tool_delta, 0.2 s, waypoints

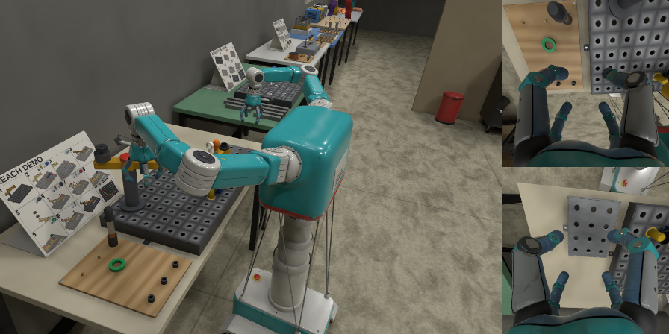R 53 689 1663, -1 100 0, -85 -1 -52, 80, tips 0 -47 123, 47 0 123, 0 47 123, -47 0 123. L -295 630 974, -2 100 1, -40 -2 92, 65, tips 0 39 123, 39 0 123, 0 -39 123, -39 0 123. Base. Camera 868, 4 50 86, 100 -7 0

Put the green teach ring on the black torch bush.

R500500500500500500499i501500500m500500500r500500500 L536475531500500500501t500500500i500500500m500500500r500500500 B500500500
